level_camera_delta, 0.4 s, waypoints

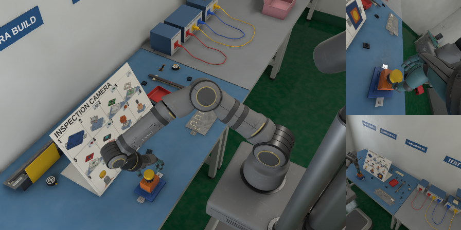R -84 981 615, 0 100 0, 88 0 48, 48, tips 13 10 104, 17 71 105, 3 71 105. Base. Camera 1092, 0 75 67, 100 0 0

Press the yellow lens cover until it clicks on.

R500512500500500500496t500501500i501497500m500497500 B500499500
